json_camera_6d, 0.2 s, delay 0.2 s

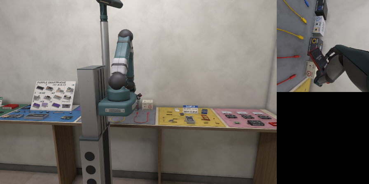R -10 57 1592, 60 59 53, -53 -19 82, 30, tips 17 16 110, 16 77 110, 6 45 63. Base. Camera 1405, -1 -98 -22
{"arm": {"position": [-0.010, 0.057, 1.592], "rotation": [-0.592, 0.781, -0.200, -0.534, -0.194, 0.823], "gripper": 0.030, "thumb": [0.017, 0.016, 0.110], "index": [0.016, 0.077, 0.110], "middle": [0.006, 0.045, 0.063]}, "base": [0.000, 0.000, 0.000]}

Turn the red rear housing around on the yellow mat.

{"arm": {"position": [-0.011, 0.057, 1.592], "rotation": [-0.592, 0.781, -0.200, -0.534, -0.195, 0.822], "gripper": 0.015, "thumb": [0.017, 0.024, 0.108], "index": [0.017, 0.071, 0.109], "middle": [0.006, 0.045, 0.063]}, "base": [0.113, 0.000, 0.000]}
